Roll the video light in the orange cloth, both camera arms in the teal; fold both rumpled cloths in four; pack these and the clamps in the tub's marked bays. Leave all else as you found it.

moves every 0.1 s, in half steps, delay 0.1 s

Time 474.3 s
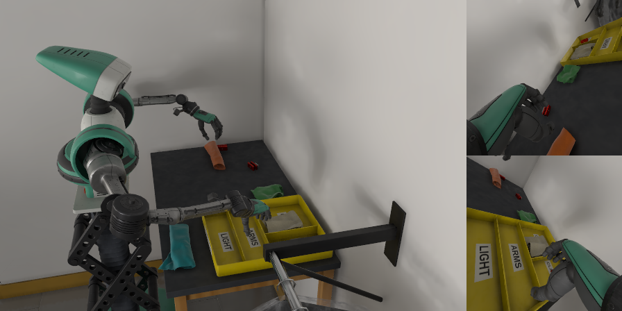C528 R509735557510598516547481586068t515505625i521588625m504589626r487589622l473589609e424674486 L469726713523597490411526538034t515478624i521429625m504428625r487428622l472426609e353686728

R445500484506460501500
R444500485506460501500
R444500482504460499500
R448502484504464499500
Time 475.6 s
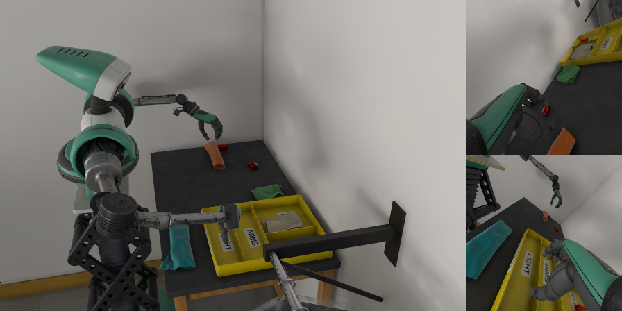C528 R485735551499596526494474596068t515505625i521588625m504589626r487589622l473589609e418671483 L469726713523597490411526538034t515478624i521429625m504428625r487428622l472426609e353686728

B497495471
B495492456
B493490443
B492488433
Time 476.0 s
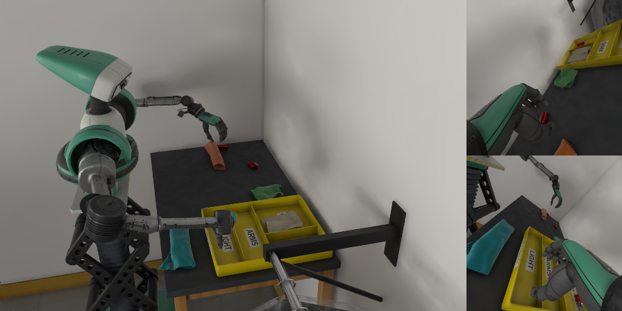C528 R481735542501597526501474597068t515505625i521588625m504589626r487589622l473589609e409671479 L475727705523597488414526544034t515478624i521429625m504428625r487428622l472426609e361686728

B491487426
B491486423
B491487422
B491488426
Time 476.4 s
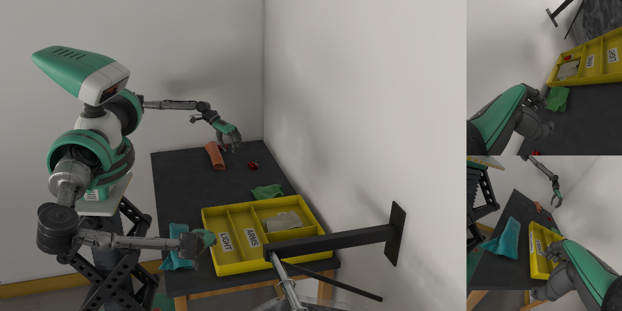C528 R463735517506596526521474594068t515505625i521588625m504589626r487589622l473589609e380671469 L490726677520597484425525561034t515478624i521429625m504428625r487428622l472426609e384686723

B492489433
B493490443
B495492455
B497495470
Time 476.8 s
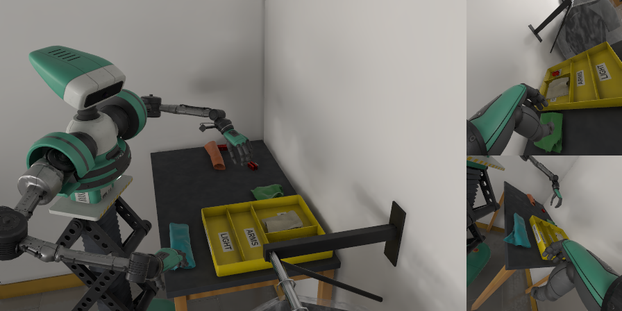C528 R442735497511596524538474589068t515505625i521588625m504589626r487589622l473589609e352671466 L499726648516597480438525574034t515478624i521429625m504428625r487428622l472426609e404686714

B499498486
hold
hold
hold
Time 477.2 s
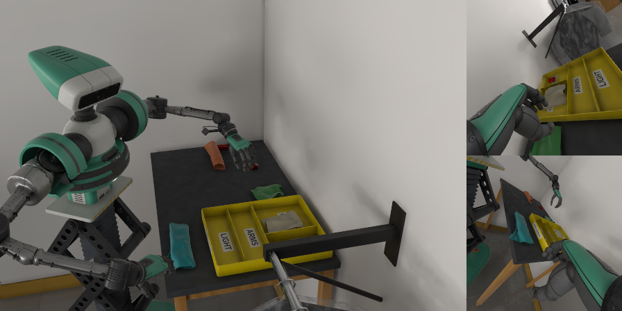C528 R435735492512596523543474586068t515505625i521588625m504589626r487589622l473589609e343671466 L501726640515597480442525577034t515478624i521429625m504428625r487428622l472426609e409686711

hold
hold
L510504503501492502500t500506500i500494500m500495500r500495500l500495500
L523510508504482505500t500510500i500490500m500490500r500490500l500490500
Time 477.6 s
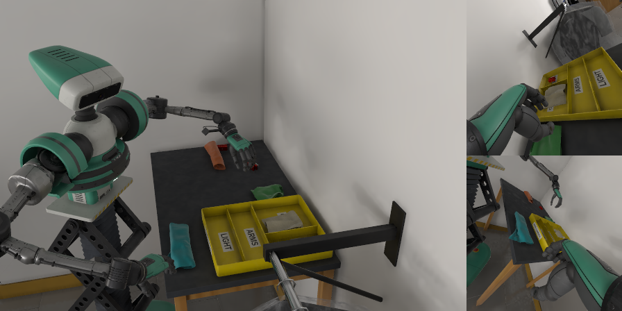C528 R435735492512596523543474586068t515505625i521588625m504589626r487589622l473589609e344671466 L501726640515597479442526577034t515478624i521429625m504428625r487428622l472426609e409686711

L535516514506472508500l500492500
L542518513506468508500
L545520514506464508500m500499500l500499500
L545522514507464510500
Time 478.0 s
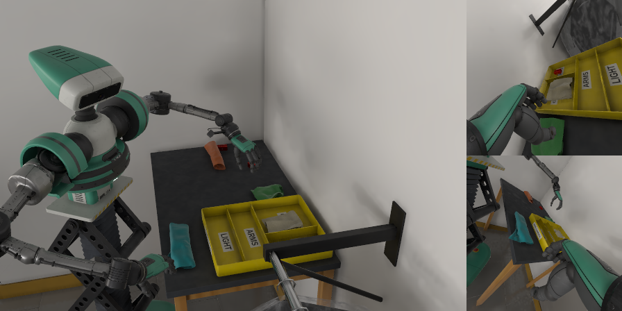C528 R436735492512597523543474586068t515505625i521588625m504589626r487589622l473589609e344671466 L507729643513598485429520567053t515487624i521419625m504419625r487419622l472417609e414679711

L546522515509464508500e571364474
L548524517508464507500e575380456
L545528514506464508500
L547528512504462509500
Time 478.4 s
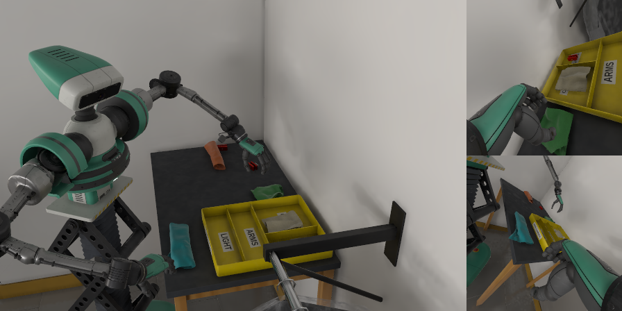C528 R436735492512597523543474586068t515505625i521588625m504589626r487589622l473589609e344671466 L516735647510599494413512548054t515488624i521419625m504419625r487418622l472416609e428656706

L546528515504462509500
L546528515503464510500
L548530517501464512500
L546532515500464510500
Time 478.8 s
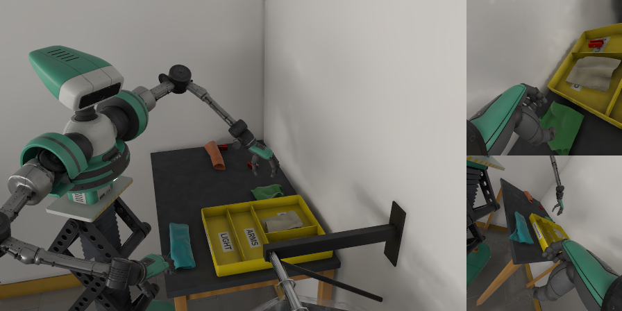C528 R436735492512597523543474586068t515505625i521588625m504589626r487589622l473589609e344671466 L524740649504600498404505528054t515488624i521419625m504419625r487418622l472416609e440649696

L546536515500464510500
L546536515500464510500e552504433
L544536515500466510500e548506431
L538534514502470509500e544514435
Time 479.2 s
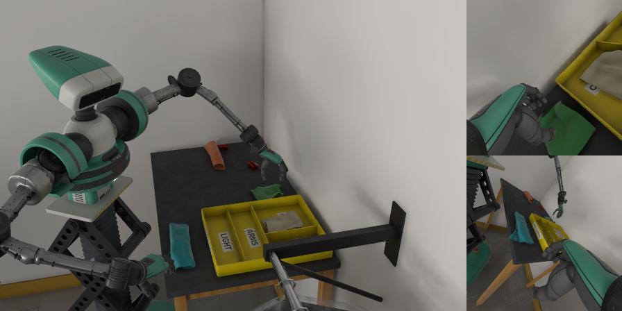C528 R436735492512597523543474586068t515505625i521588625m504589626r487589622l473589609e344671466 L535748653495600499400495500054t515488624i521419625m504419625r487418622l472416609e450650684

L527532510500476510500e539506428
L523520508501482504500e534490419
L518504504e521488444
Le508492474
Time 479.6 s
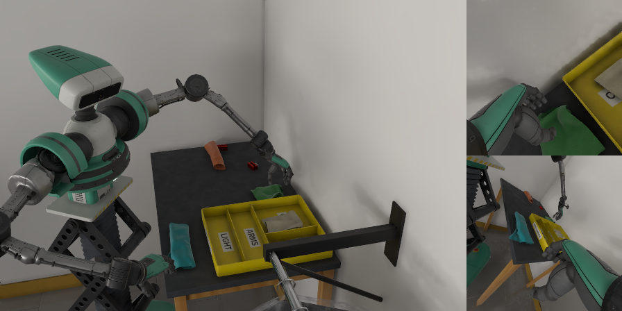C528 R436735492512597523543474586068t515505625i521588625m504589626r487589622l473589609e344671466 L541755655489599497402489482054t515488624i521419625m504419625r487418622l472416609e458650670

hold
L498500501500500500500
hold
hold
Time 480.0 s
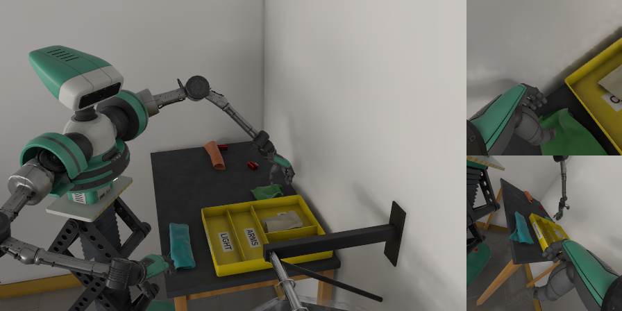C528 R435735492512596523543474586068t515505625i521588625m504589626r487589622l473589609e344671466 L542755656490599498403490480054t515488624i521419625m504419625r487418622l472416609e459650666

L492488516502498499500t500505500i500495500m500495500r500495500l501498500e489486516
L482474536500496497500e479476538
L473460558501494494500e467472562
L469460568501494494500l500497500e459470566
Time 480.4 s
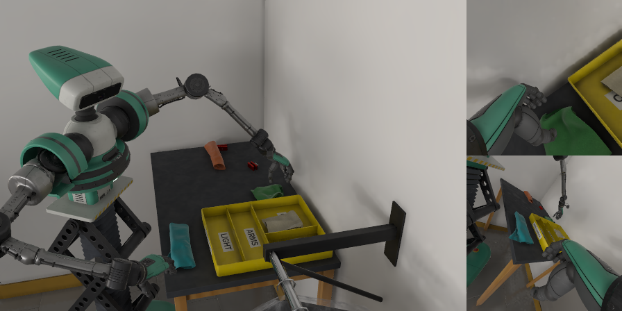C528 R436735492512596523543474586068t515505625i521588625m504589626r487589622l473589609e344671466 L540752659491600498403491479061t515491624i521415625m504415625r487414622l473414609e457647670

L464472572501492494500l499497500e460474557
L464484575502492496500
L464494575502492496500
L465500576502492496500
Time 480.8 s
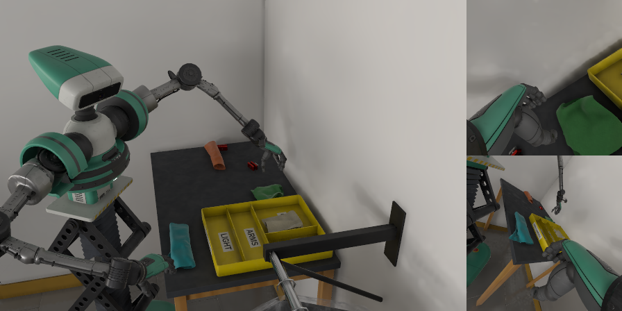C528 R435735492512596523543474586068t515505625i521588625m504589626r487589622l473589609e344671466 L534746673495600498404495474063t515493624i521414625m504414625r487413622l472411609e449642682

L464504579502492496500
L464504582503490498500
L464506582502490499500e466504538
L464508579500492497500e466506535
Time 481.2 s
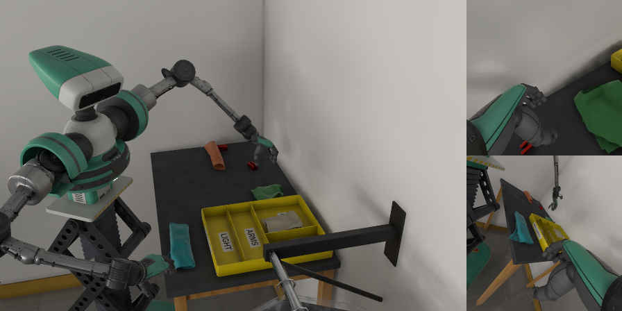C528 R436735492512596523543474586068t515505625i521588625m504589626r487589622l473589609e344671466 L527747689498600499405498468063t515493624i521414625m504414625r487413622l472411609e442641691

L472510566500494497500e473508528
L479510546502494499500e482508519
L491504524
hold
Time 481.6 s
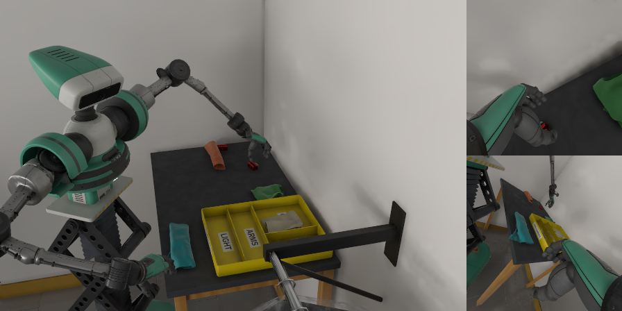C528 R435735492512596523543474586068t515505625i521588625m504589626r487589622l473589609e344671466 L521749702500600499407499463063t515493624i521414625m504414625r487413622l472411609e436643697

hold
hold
hold
hold
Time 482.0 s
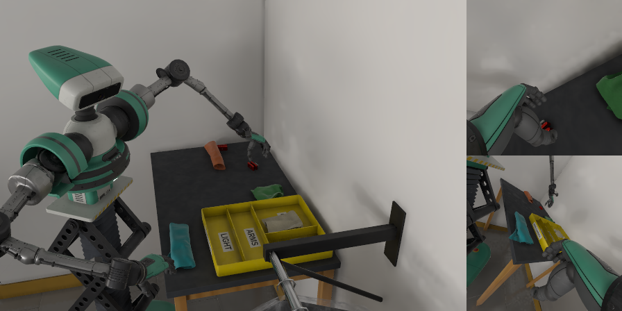C528 R436735492512597523543474586068t515505625i521588625m504589626r487589622l473589609e344671466 L521749703499600500407499463063t515493624i521414625m504414625r487413622l472411609e436643697

hold
L503500498500502497500e490512513
L505498496500504497500e479526526
L506496495501506494500e474536532
L509494496501506494500e471540532
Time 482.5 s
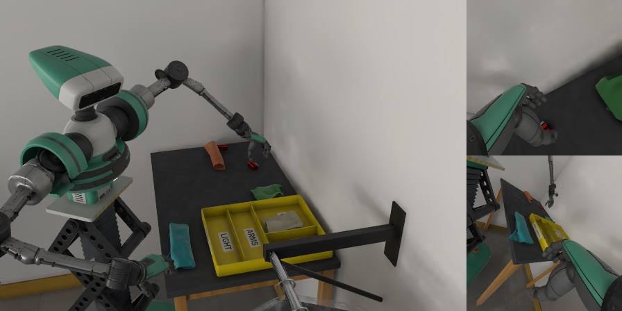C528 R436735492512596523543474586068t515505625i521588625m504589626r487589622l473589609e344671466 L522748702501600500406501465063t515493624i521414625m504414625r487413622l472411609e434645700

L512490496502504493500e464550535
L514486499502504493500e462566536
L514484502504504492500e458576534
L514480509503502490500e456584528
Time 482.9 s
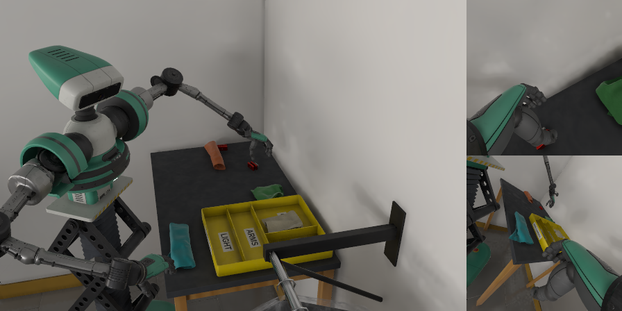C528 R436735492512596523543474586068t515505625i521588625m504589626r487589622l473589609e344671466 L525746701506600501405506468063t515493624i521414625m504414625r487413622l472411609e427655707

L512478516504498489500e456592521
L507478522504496492500e458598511
L500482530504494495500e463602500
L492490536502492496500e463606490
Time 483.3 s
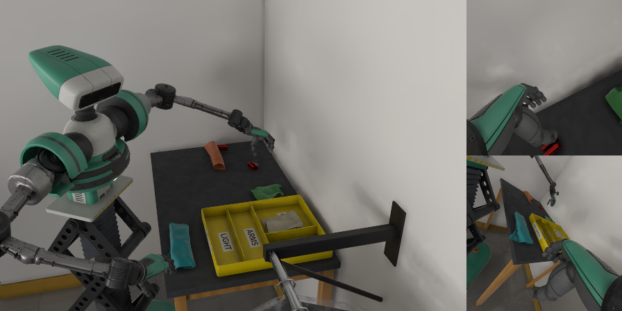C528 R436735492512596523543474586068t515505625i521588625m504589626r487589622l473589609e344671466 L527742705512599504406513468063t515493624i521414625m504414625r487413622l472411609e418673711

L485494536502488499500e467602480
L476506538501488502500e473598470
L472512533499488506500e478590464
L467522530498488507500e483582460
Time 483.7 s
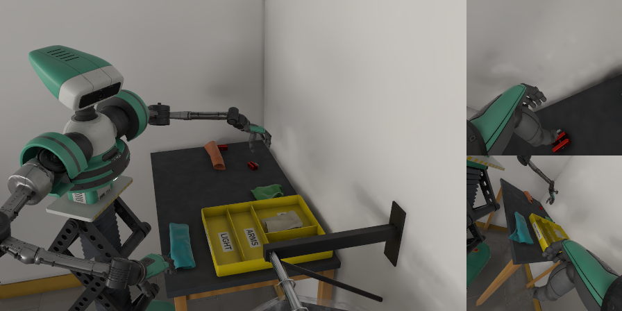C528 R436735492512597523543474586068t515505625i521588625m504589626r487589622l473589609e344671466 L524741713512599506409514461063t515493624i521414625m504414625r487413622l472411609e412694707

L467526522496490508500e487570460
L468528517494492509500e491558462
L471526512494494509500e496546465
L475524506496494508500e497536472
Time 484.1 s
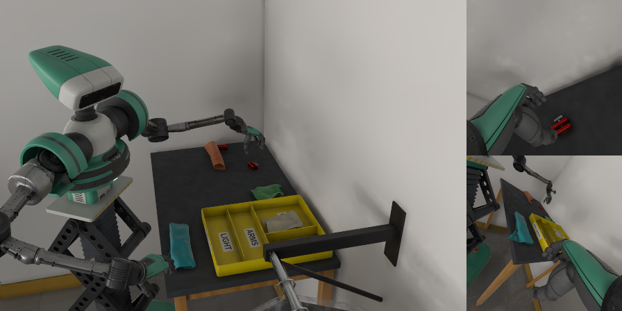C528 R436735492512597523543474586068t515505625i521588625m504589626r487589622l473589609e344671466 L518746717506600503411507454063t515493624i521414625m504414625r487413622l472411609e409708699

L482516503496496505500e497524480
L490508500e499512488
hold
hold
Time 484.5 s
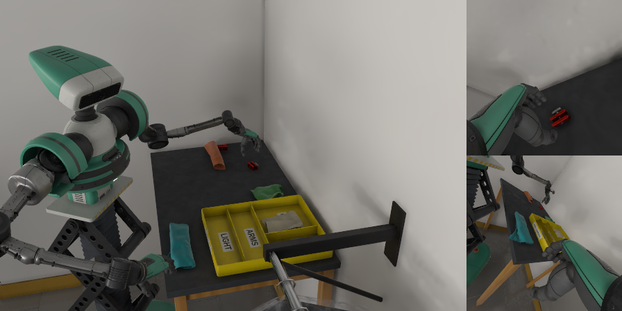C528 R436735492512597523543474586068t515505625i521588625m504589626r487589622l473589609e344671466 L515748718503600501412504452063t515493624i521414625m504414625r487413622l472411609e408714695

L500502500
hold
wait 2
L506508501t500497500i500501500r500502500l500502500
L511520502501498502500t500492500i500504500m500502500
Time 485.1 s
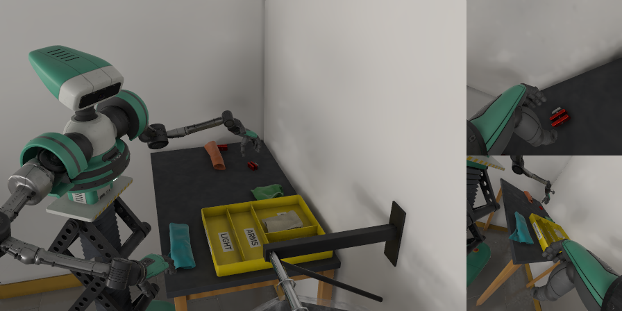C528 R436735492512597523543474586068t515505625i521588625m504589626r487589622l473589609e344671466 L515749718503600501412504452063t515493624i521414625m504414625r487413622l472411609e408714695

L517532502500498503500t500497500i500502500m500501500
L517540502500498503500t500501500m500501500
L512544503498498501500i500499500m500501500
L507544500498498501500
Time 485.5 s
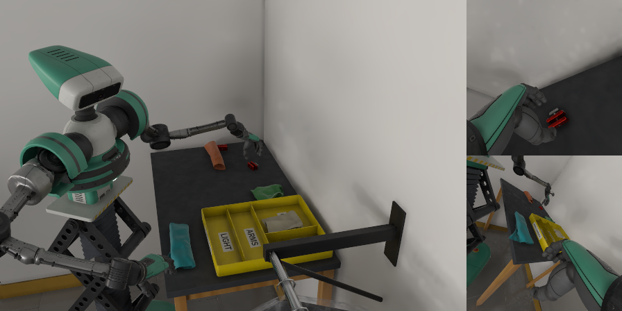C528 R436735492512597523543474586068t515505625i521588625m504589626r487589622l473589609e344671466 L517754718502600501413502451058t515488624i521417625m504415625r487415622l472413609e411714694

L503544500500498500500
L500544500
L500538500
L500526500
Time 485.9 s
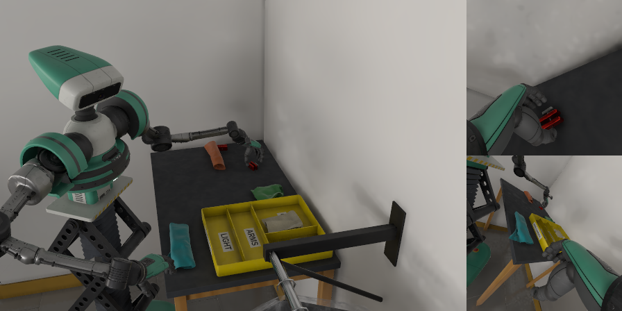C528 R436735492512597523543474586068t515505625i521588625m504589626r487589622l473589609e344671466 L518764718501600501413502450059t515490624i521416625m504416625r487415622l472413609e413716691

L500512500
hold
hold
hold
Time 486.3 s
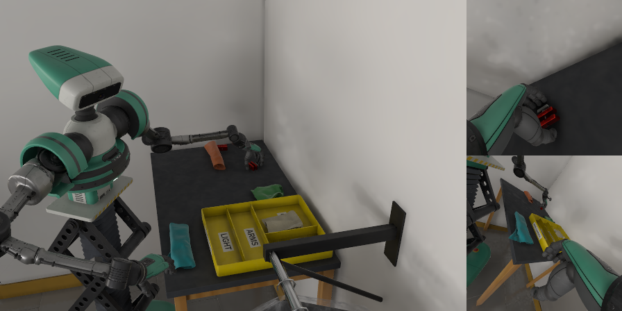C528 R436735492512597523543474586068t515505625i521588625m504589626r487589622l473589609e344671466 L518767718501600501413502450059t515490624i521416625m504416625r487415622l472413609e413716690

Lt500494500i500506500m500506500r500506500l500505500
Lt500488500i500511500m500511500r500511500l500511500
Lt500488500i500512500m500512500r500512500l500511500
L498498501t500490500i500512500m500512500r500512500l500510500
Lt500501500i500501500m500500499r500505500l500505500
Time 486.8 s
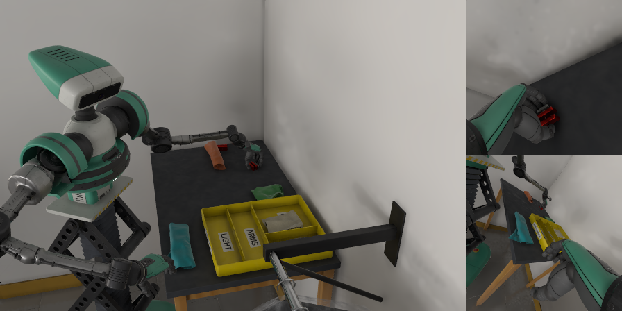C528 R436735492512597523543474586068t515505625i521588625m504589626r487589622l473589609e344671466 L518767718501600501413502450040t515481624i521426625m504426625r487425622l472423609e413716690

Lt500494499i500501499m500499499
Lt501487498i500503499m500500499
L500500500t501487498i500505499
Lt501487497i500509498m500506499r500501500l500501500
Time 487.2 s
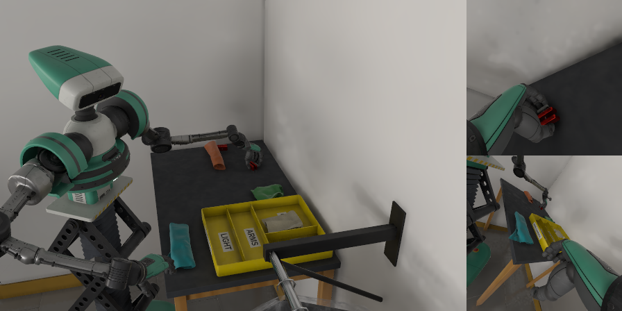C528 R436735492512597523543474586068t515505625i521588625m504589626r487589622l473589609e344671466 L518767718501600501413502450037t515479624i521427625m504426625r487430622l473428609e413716690

Lr500503500l500503500
Lm500507499
L499486498i499509499
L500462493t501486497m500505499
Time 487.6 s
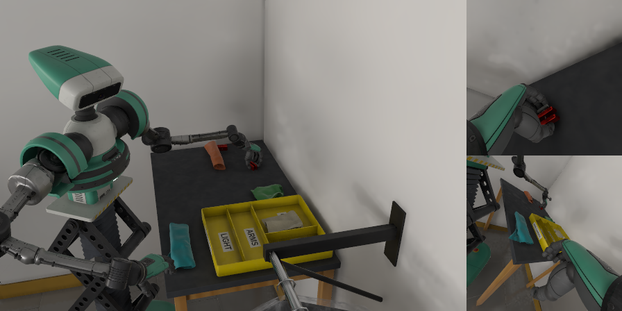C528 R436735492512597523543474586068t515505625i521588625m504589626r487589622l473589609e344671466 L518767718501600501413502450036t515479624i521427625m504427625r487433622l473430609e413716690

L501442484499502498500
L500436470499506498500
L503440450500508500500
L506446431500510500500
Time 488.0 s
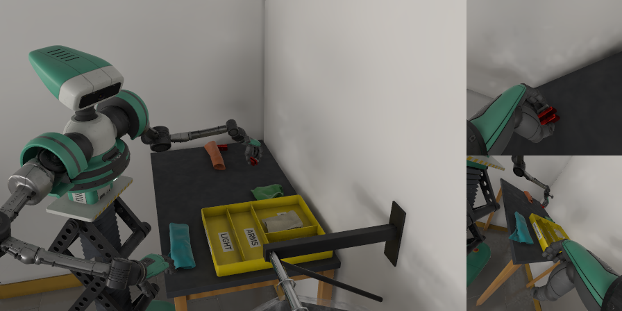C528 R436735492512597523543474586068t515505625i521588625m504589626r487589622l473589609e344671466 L518758715502600501413502452036t515479624i521427626m504427625r487433622l473431609e412716692

L510454413500512500500
L511460402500512500500
L510468397500512500500
L510476397500510500500
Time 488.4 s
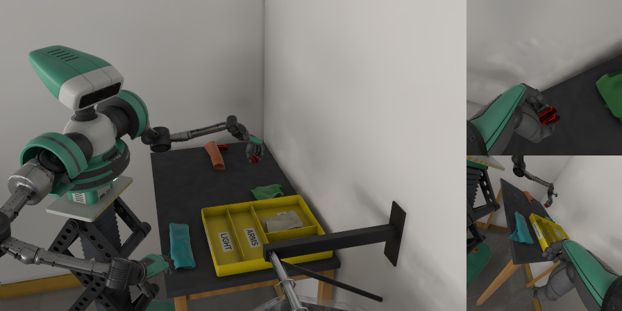C528 R436735492512597523543474586068t515505625i521588625m504589626r487589622l473589609e344671466 L520748699503600501409503458036t515479624i521427626m504427625r487433622l473431609e413716691

L510484400500512500500t500487497
L511490404499512498500e521506484
L510494407499512498500
L510494407500512500500
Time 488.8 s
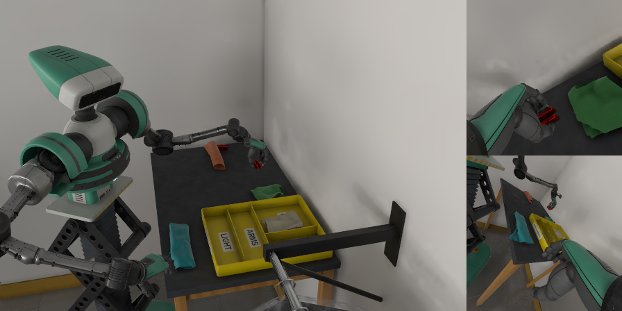C528 R436735492512597523543474586068t515505625i521588625m504589626r487589622l473589609e344671466 L521744678503600501406504466036t515479624i521428626m504427625r487433622l473431609e416718687

L511494404498512501500
L511494404498512501500
L510496403500512500500
L510496403500514500500
